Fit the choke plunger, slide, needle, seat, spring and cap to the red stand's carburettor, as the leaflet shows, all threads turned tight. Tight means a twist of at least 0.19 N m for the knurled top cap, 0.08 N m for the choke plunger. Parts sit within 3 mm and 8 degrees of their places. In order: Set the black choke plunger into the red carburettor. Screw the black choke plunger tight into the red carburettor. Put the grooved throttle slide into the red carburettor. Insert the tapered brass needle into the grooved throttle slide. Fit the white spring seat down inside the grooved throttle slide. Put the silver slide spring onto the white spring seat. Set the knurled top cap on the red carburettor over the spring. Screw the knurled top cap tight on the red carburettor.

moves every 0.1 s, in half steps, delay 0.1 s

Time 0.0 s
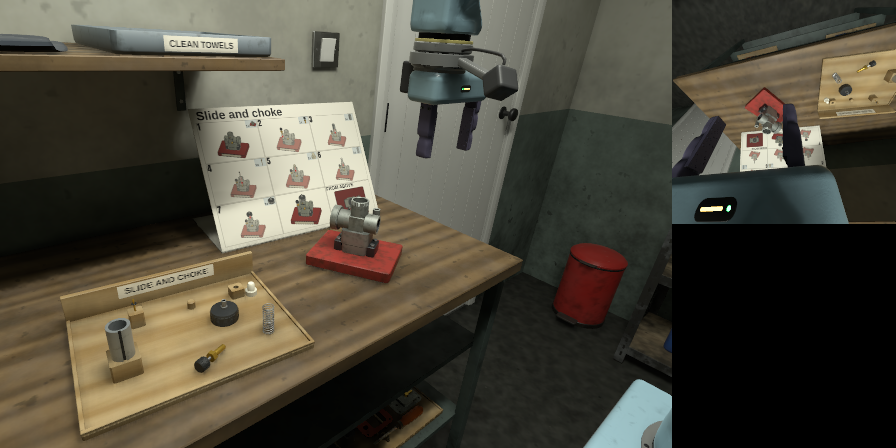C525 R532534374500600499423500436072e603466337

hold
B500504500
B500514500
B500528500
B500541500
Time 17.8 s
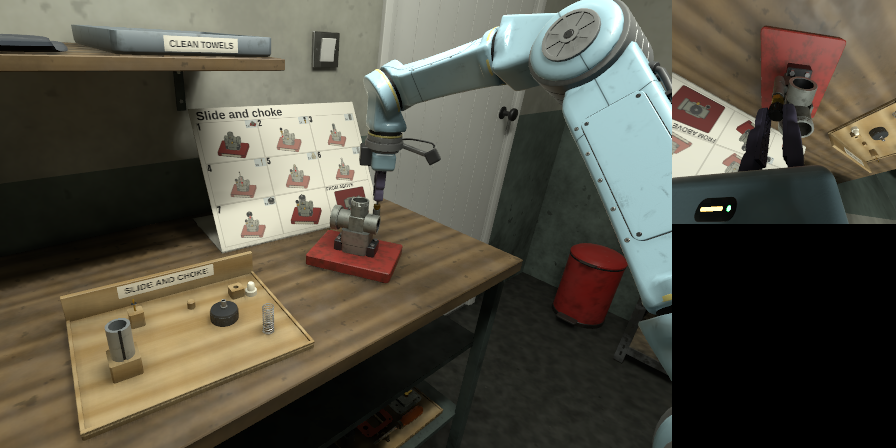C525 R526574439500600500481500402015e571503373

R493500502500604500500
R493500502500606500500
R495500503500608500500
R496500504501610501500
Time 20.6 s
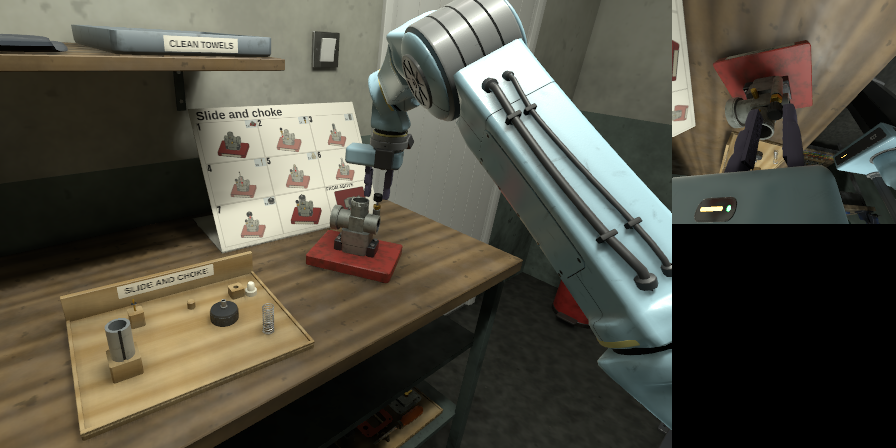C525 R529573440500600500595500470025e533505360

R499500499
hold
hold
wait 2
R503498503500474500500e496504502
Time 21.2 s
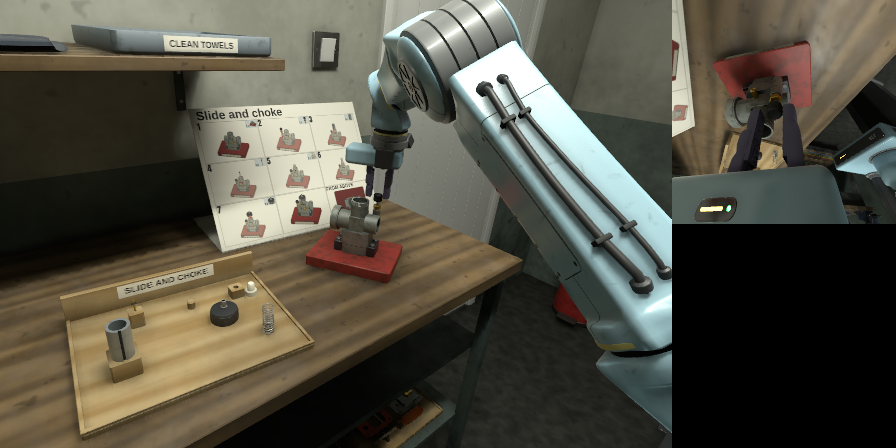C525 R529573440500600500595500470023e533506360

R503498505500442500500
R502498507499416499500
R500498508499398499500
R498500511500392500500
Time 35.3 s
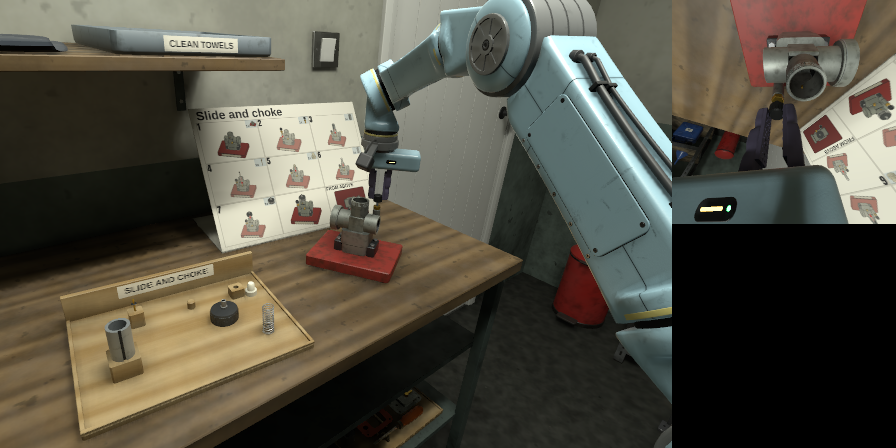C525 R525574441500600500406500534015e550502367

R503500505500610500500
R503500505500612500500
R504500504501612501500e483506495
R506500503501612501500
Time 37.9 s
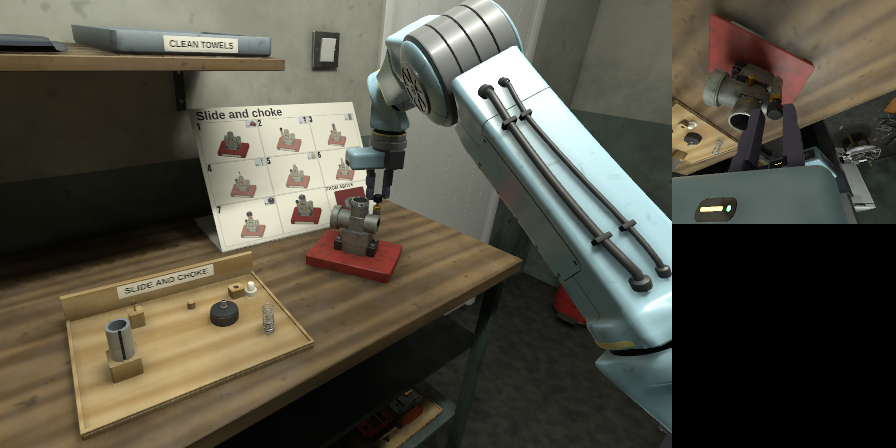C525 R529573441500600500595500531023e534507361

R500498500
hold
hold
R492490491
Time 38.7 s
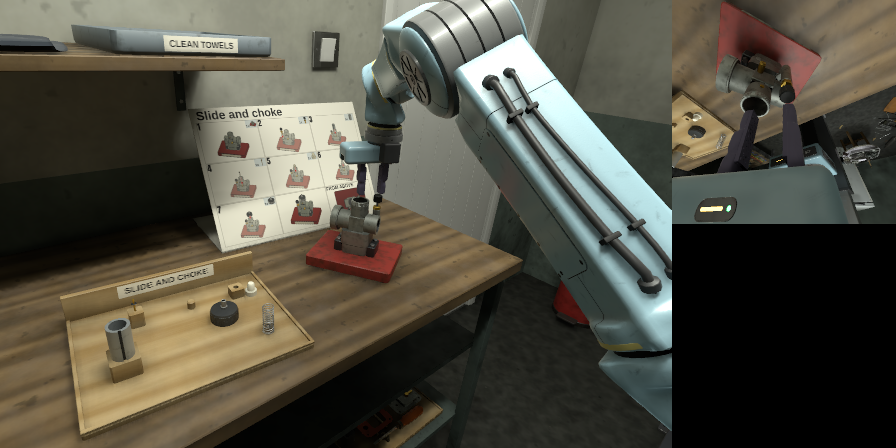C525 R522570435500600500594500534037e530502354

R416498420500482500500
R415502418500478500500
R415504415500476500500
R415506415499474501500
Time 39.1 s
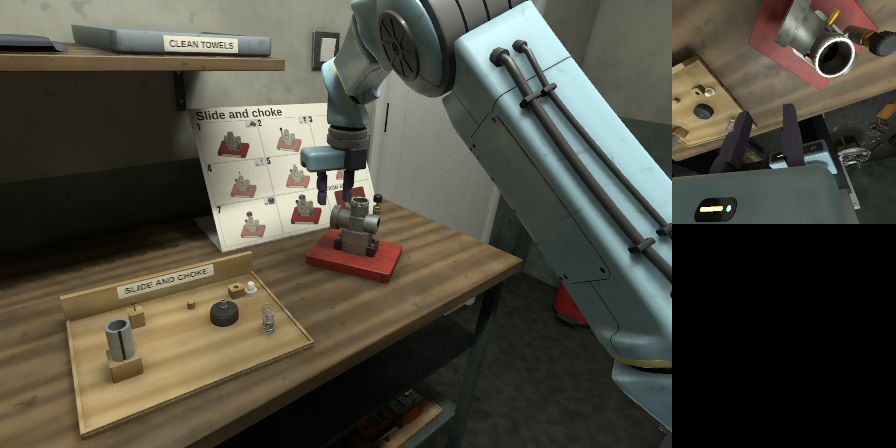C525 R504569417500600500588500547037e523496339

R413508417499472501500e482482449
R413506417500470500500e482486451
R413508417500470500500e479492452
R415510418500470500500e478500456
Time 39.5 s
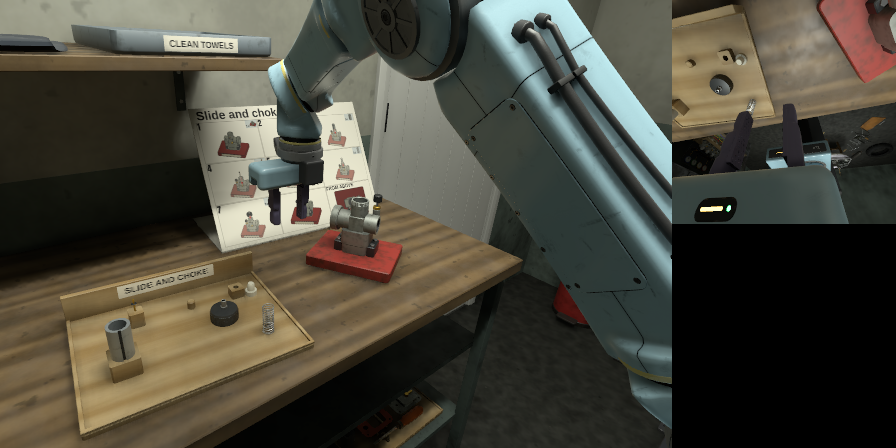C525 R486571399500600500576500565037e519493328

R416510420500470500500
R413510414500472500500
R412512416500474500500
R415516418500474500500
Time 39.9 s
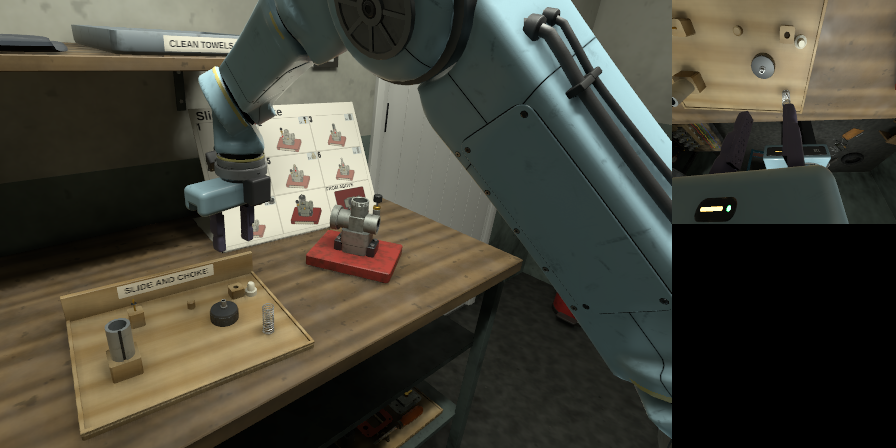C525 R467573380500600500560500580037e513494319

R418518421500476500500
R422518425500482500500
R431520433500486500500
R446522446499490501500
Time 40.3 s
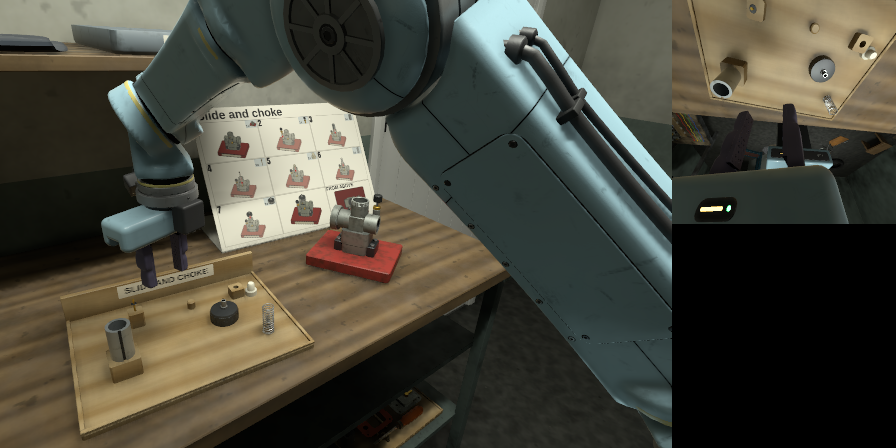C525 R450577364500600500547500588037e506499311

R458522460499494501500
R475518474
R486514485
R494506495500500500500
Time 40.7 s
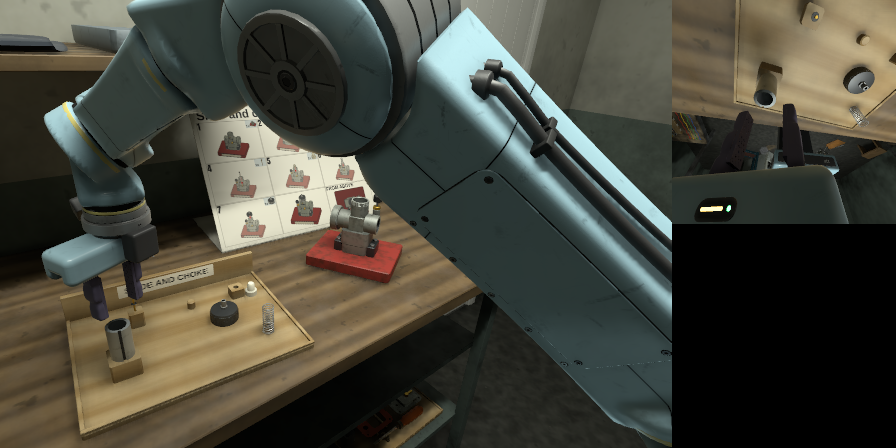C525 R442581356500600500543500590037e503503309

R499502499
hold
hold
R500510500
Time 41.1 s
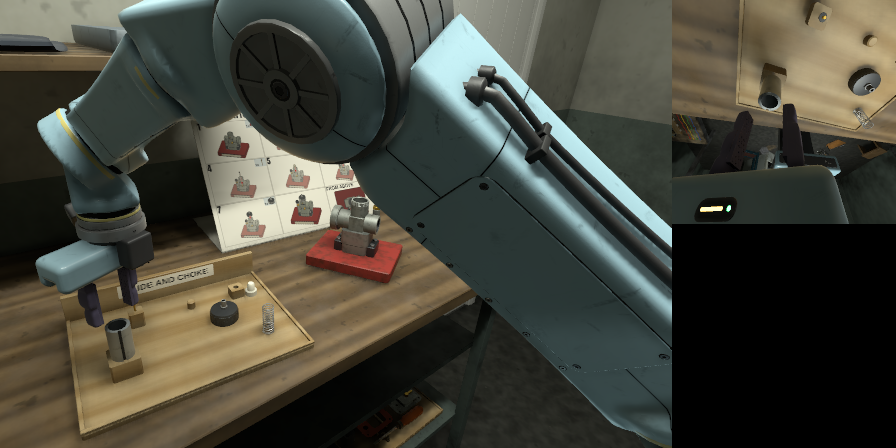C525 R442582355500600500543500590037e503503309

R500520500
R500526497
R500524497
R500518497
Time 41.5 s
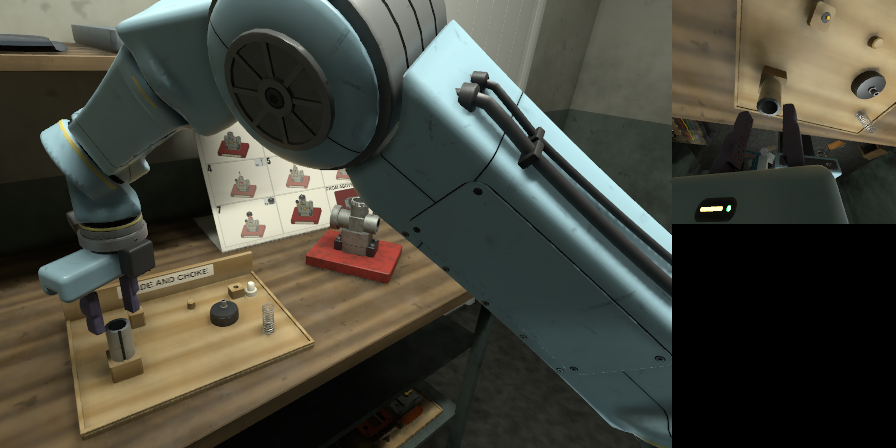C525 R442586355500600500543500590037e502504309

R499512499
R497508497
hold
R500500497
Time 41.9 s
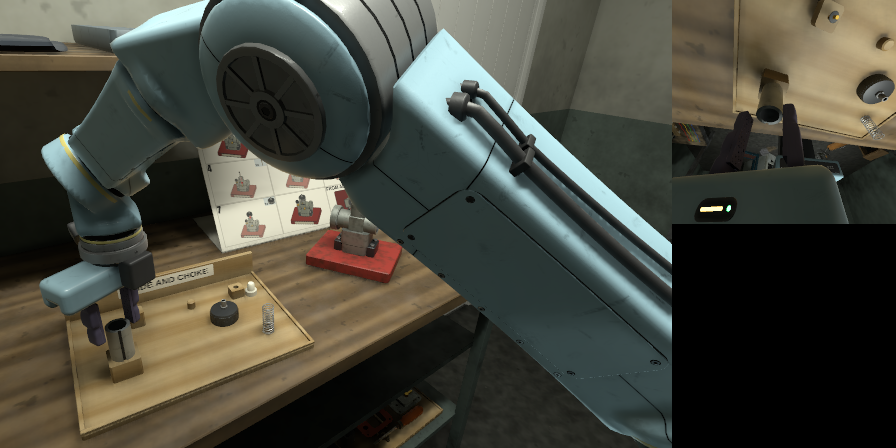C525 R441588355500600500543500590037e501505309

R501498499500500500463
R500500500
hold
hold
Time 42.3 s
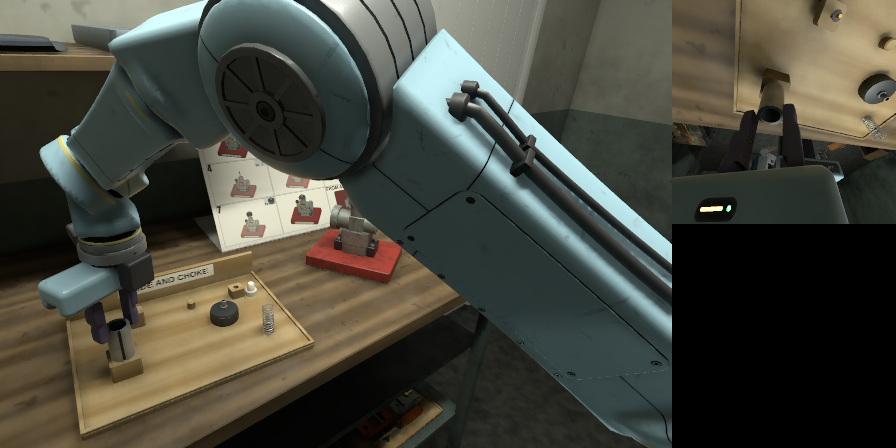C525 R441588354500600500543500590027e501505309

hold
hold
hold
hold
R500486500
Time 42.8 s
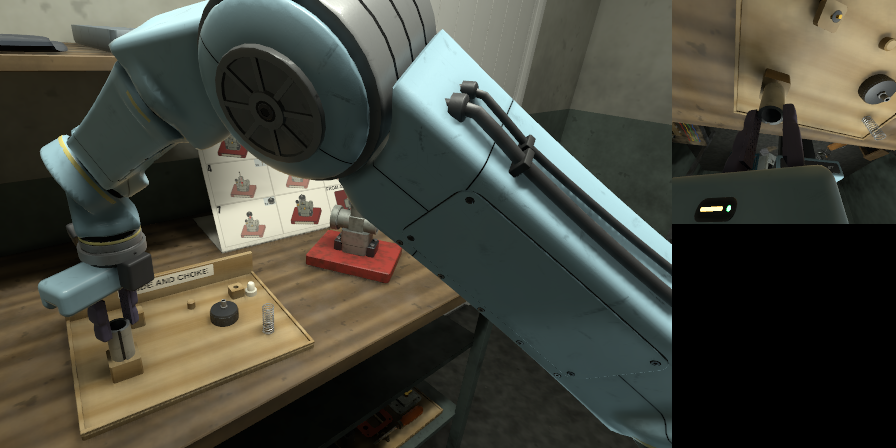C525 R441588354500600500543500590027e501505309

R501472501
R510454509500496500500
R520444523500490500500
R539438543500478500500
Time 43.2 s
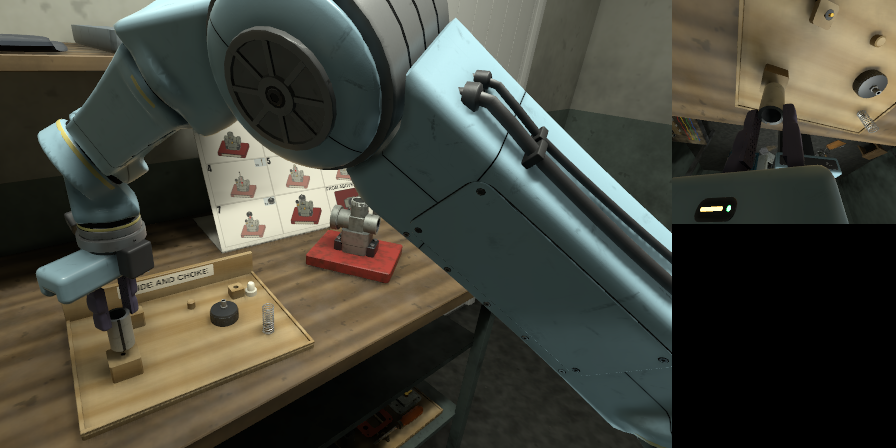C525 R443581356500600500541500591026e504501310

R556444561500464500500
R569454576499448499500
R572466581500438497500
R577472585501428499500
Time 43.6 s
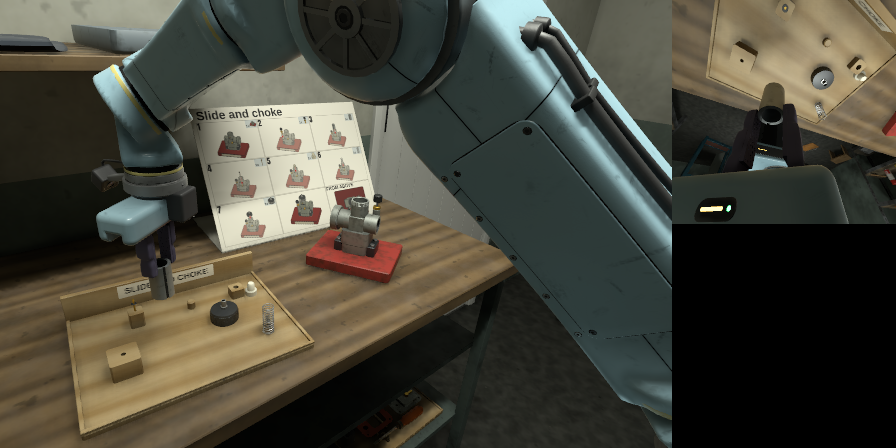C525 R455570370500600500511500599026e514494319

R577476585500422500500
R578478584499418499500
R577482585500416497500
R574484582501416499500
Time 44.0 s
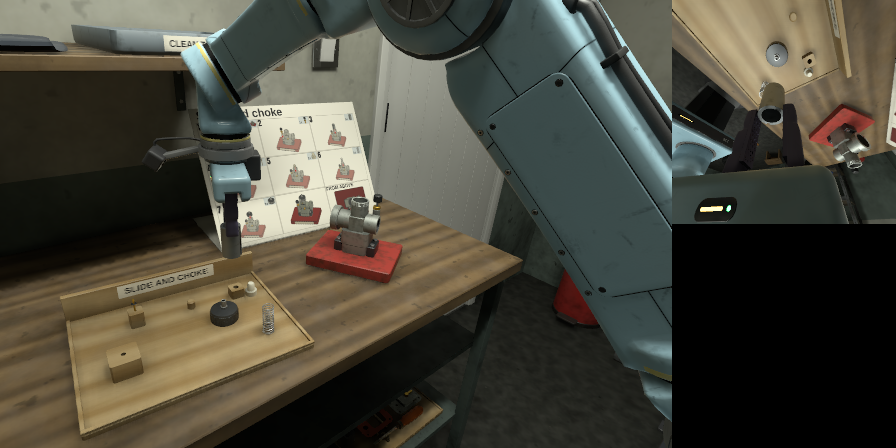C525 R472565388500600500454500589026e525490332

R574486582500416500500
R580486585499414499500
R578488586500416497500
R577490585501422499500
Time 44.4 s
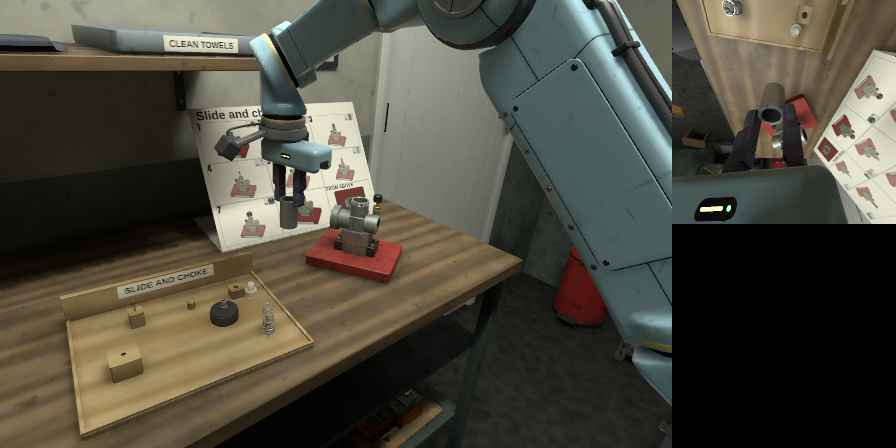C525 R489562406500600499410500544026e536490344

R577492585500430500500
R575494581500438500500
R568498574500450500500
R557500562500466500500
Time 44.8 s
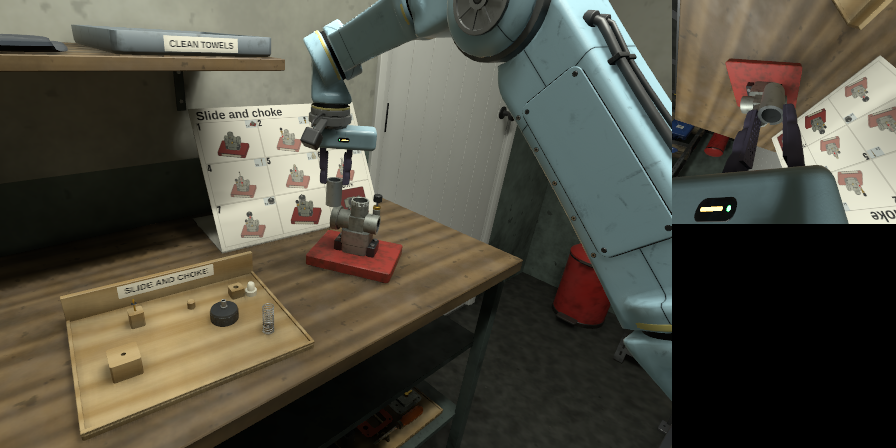C525 R505560424500600500400500495026e545494356

R547504550500480500500
R529504531501488499500
R518502519
R508502509
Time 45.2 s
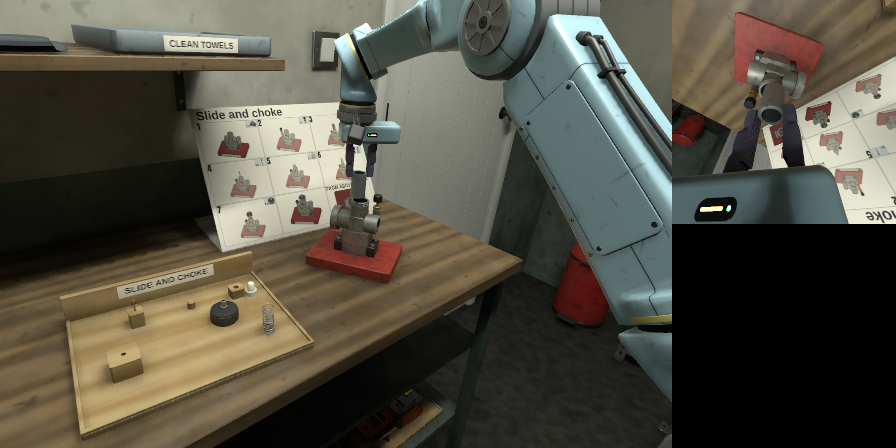C525 R513561434500600500402500481026e548497361

hold
R500500500
hold
hold
R500504500499498501500
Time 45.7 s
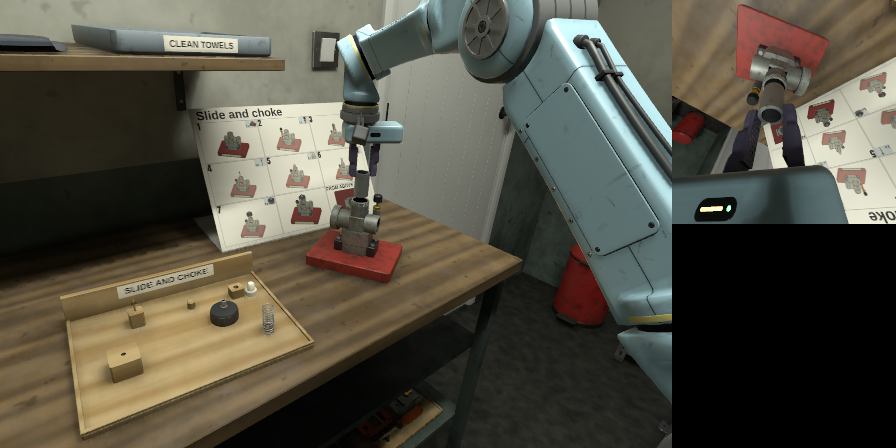C525 R514561435500600500402500481026e548498361

R500508500
R500510500497498500500
R500510500
R501512501
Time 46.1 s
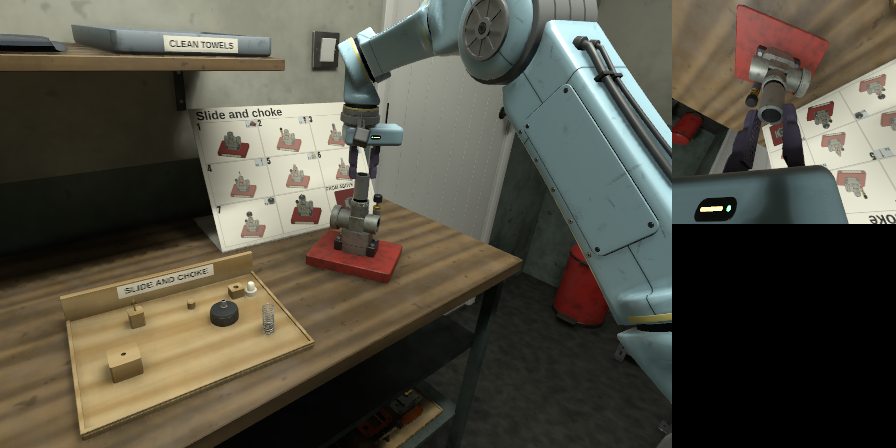C525 R514563435500600499402500480026e548499362

R500512500
R500510500
R500510500
R500510500
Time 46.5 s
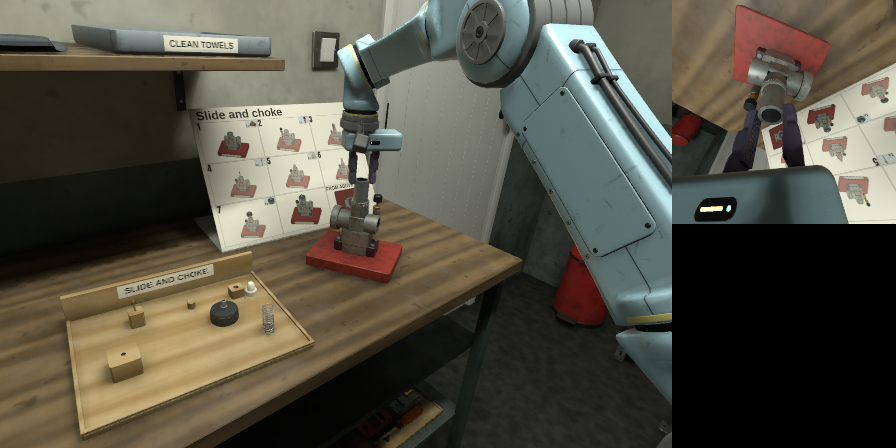C525 R514565435500600499402500480026e548499363

R500512500
R500512500
R500512500
R500510500
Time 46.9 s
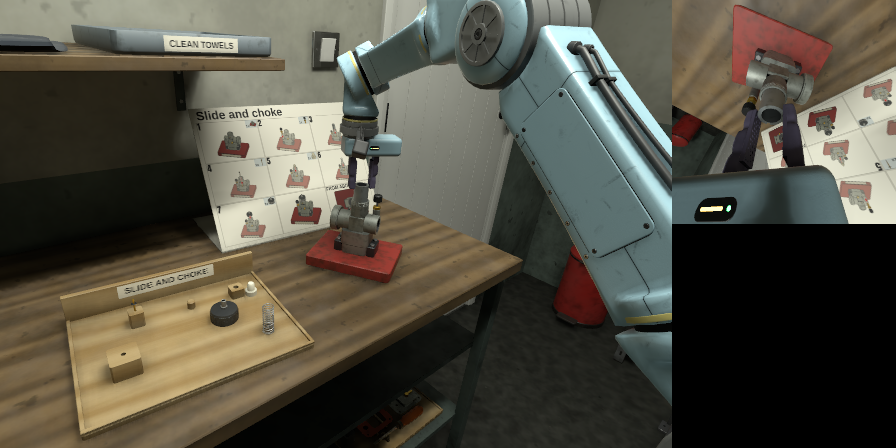C525 R514568435500600499402500480026e548500363

R500510500
R500512500
R500512500
R500510500
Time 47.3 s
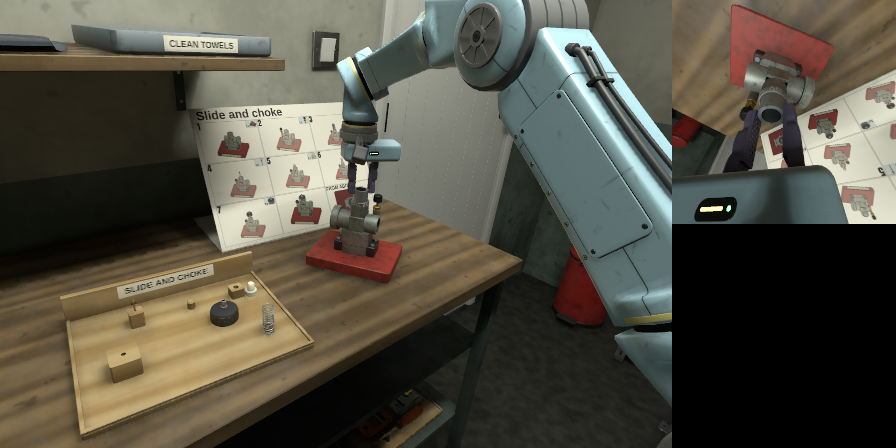C525 R514570435500600498402500480026e547500364

R500510500
R500512500
R500510500
hold
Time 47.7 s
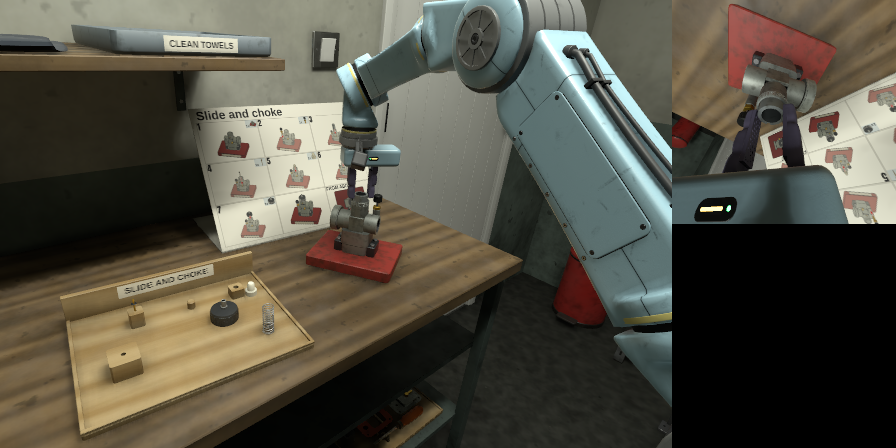C525 R514573435500600498402500480026e547501364

R500502500
hold
R500500500
R500498500500500500510
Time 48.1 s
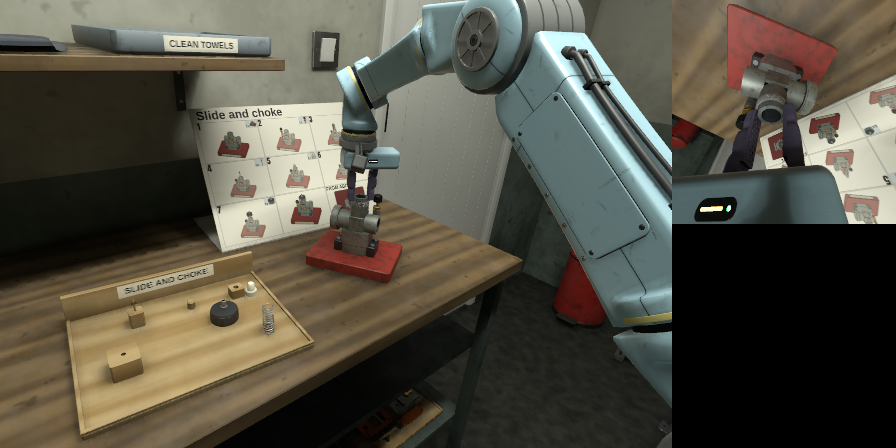C525 R514573435500600499402500480026e547501364

R500498500500500500506
hold
hold
hold
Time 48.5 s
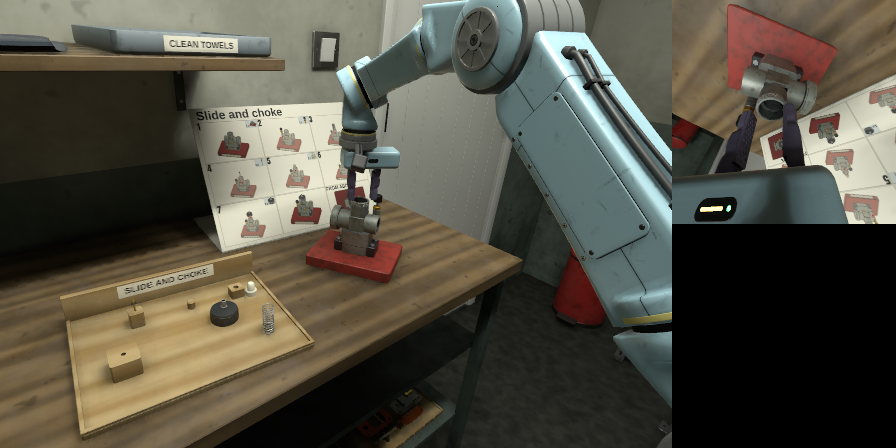C525 R514573435500600499402500480033e547501364

R497500500
R496498499
hold
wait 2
R492492485500502500482
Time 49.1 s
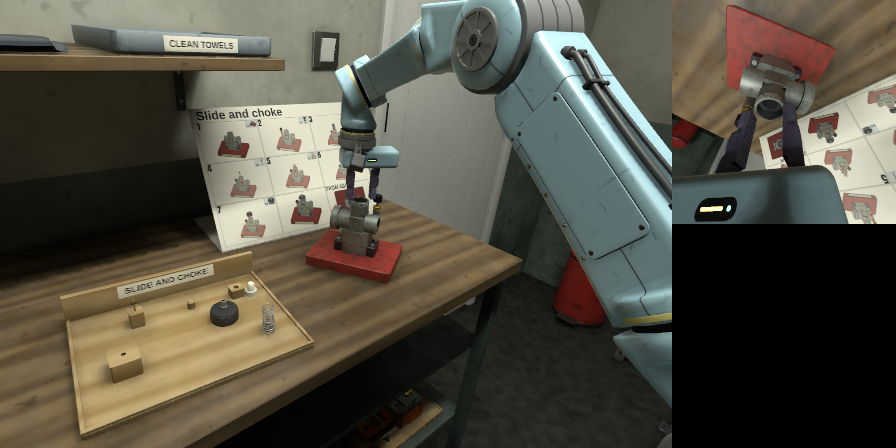C525 R513573435500600499402500480033e547501364

R484486464500504500500
R471486439497512500500
R460492421493522499500
R448498408490532499500e483470456
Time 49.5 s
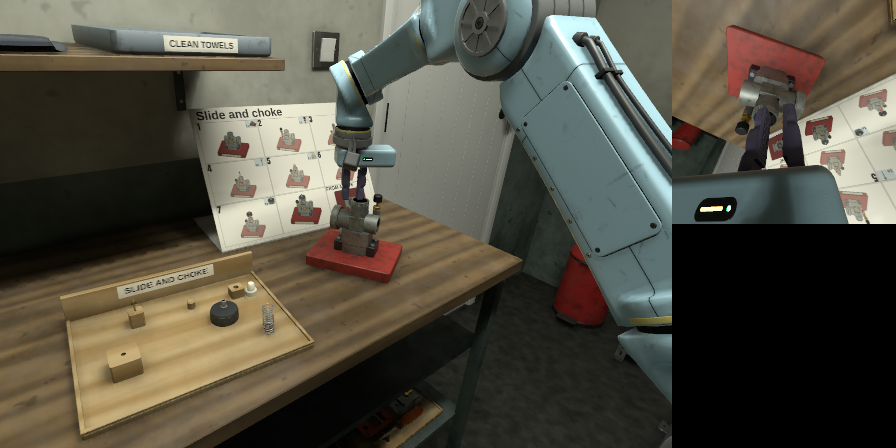C525 R509570425500600497401499486015e545494356

R442504403487538499500
R435508404485544502500
R427510411483548504500
R420512418483550504500
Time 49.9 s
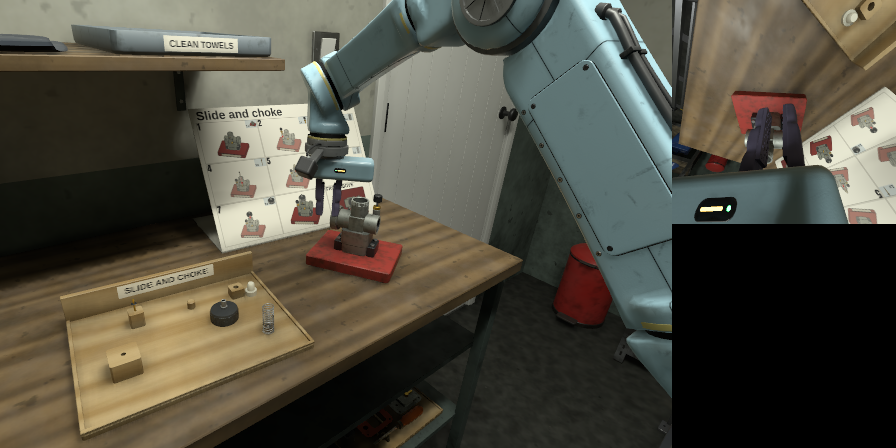C525 R496571405497599488401499516015e540490348

R414514425483552507500
R407516430482554508500
R405518441484554509500
R398520452486552512500
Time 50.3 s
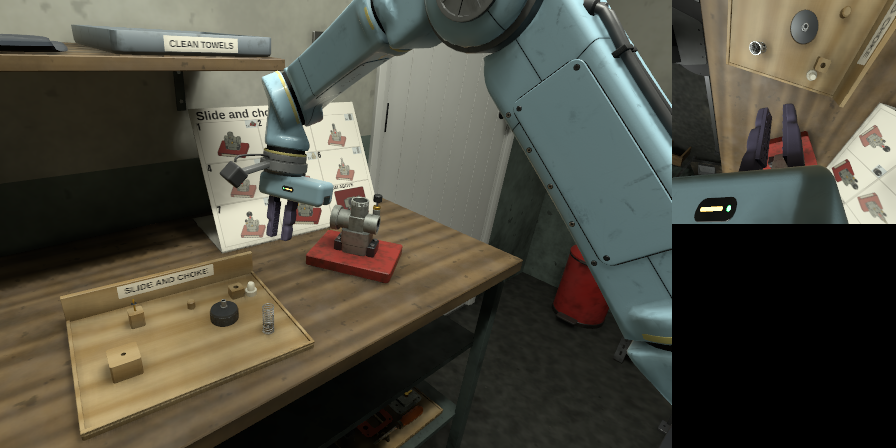C525 R477574389486597478415500553015e532492343

R394520456489550512500
R395524465489546512500
R394528472491542513500
R404530481493534510500
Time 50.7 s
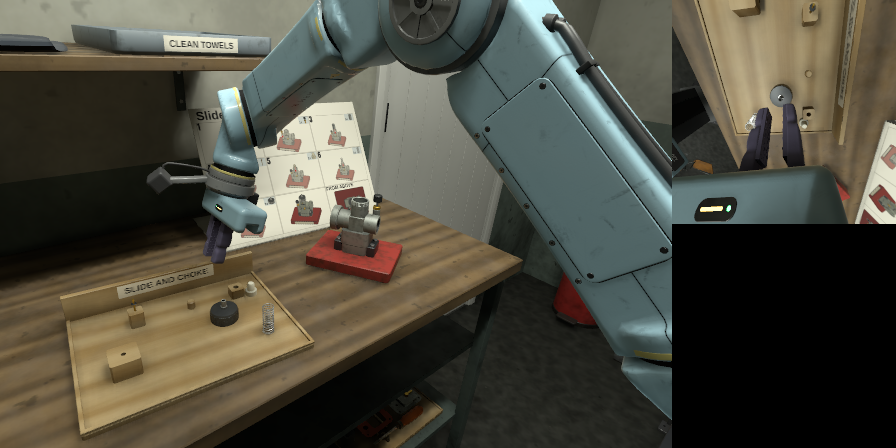C525 R455579379471593478440500580015e522497340

R416532483495528509500
R436534491499518507500
R455532497500510506500
R473526500500506503500
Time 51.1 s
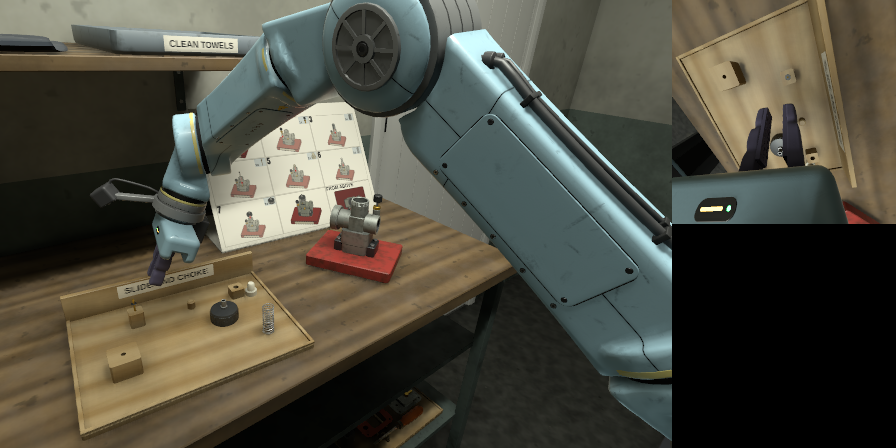C525 R439586376463591481455500589015e513505339

R487518499
R496508499
hold
hold
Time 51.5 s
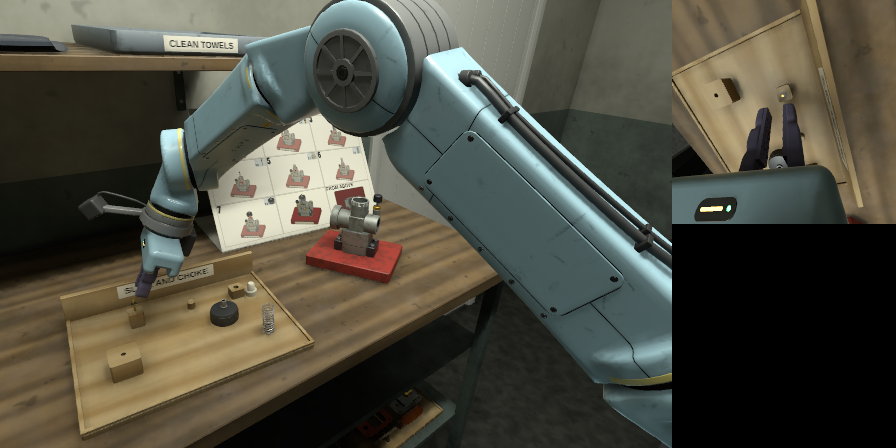C525 R436590376462591482457500590015e512507339

hold
R490508499
R481518497
R484524494
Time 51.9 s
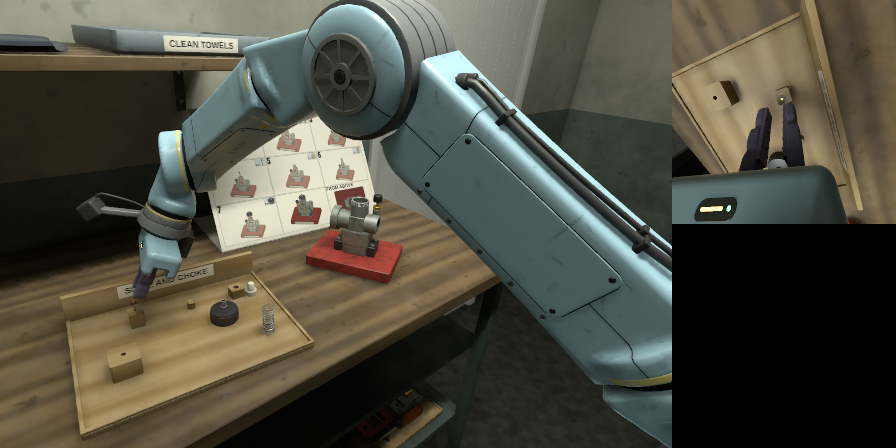C525 R434591375462591482457500590015e510508339

R494520495
R498512496
R500506497
R500502497
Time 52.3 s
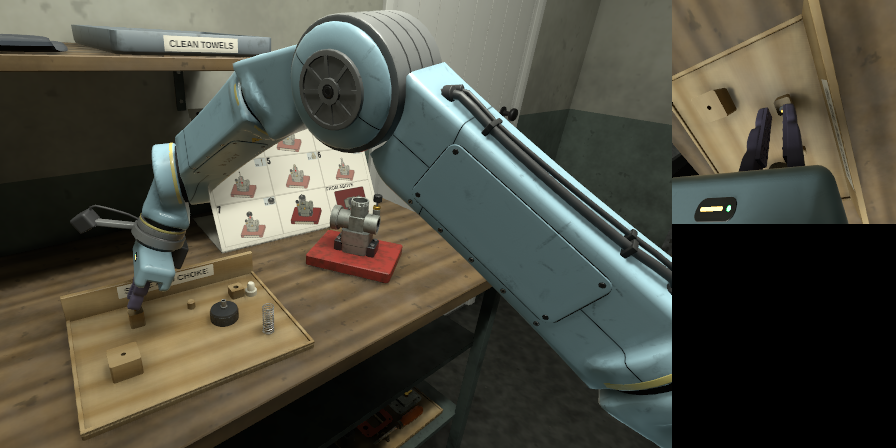C525 R433594375462591482457500590015e509510339

hold
hold
R501500501500500500485
hold
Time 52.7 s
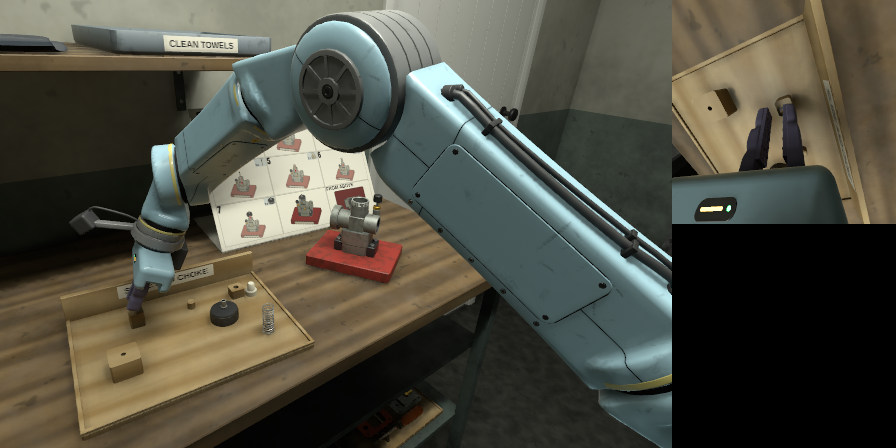C525 R433594374462591482457500590013e509510339

R500500500
hold
hold
hold
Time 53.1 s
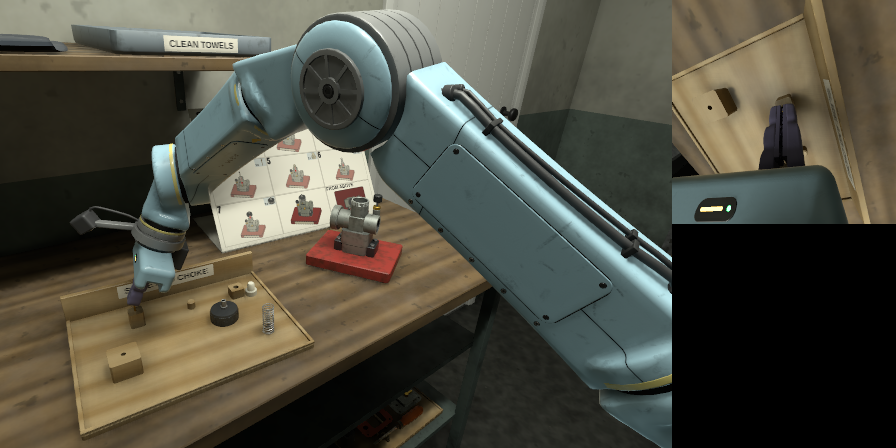C525 R433594374462591482457500590001e509510339

hold
hold
R500488500500500500508
R501472501
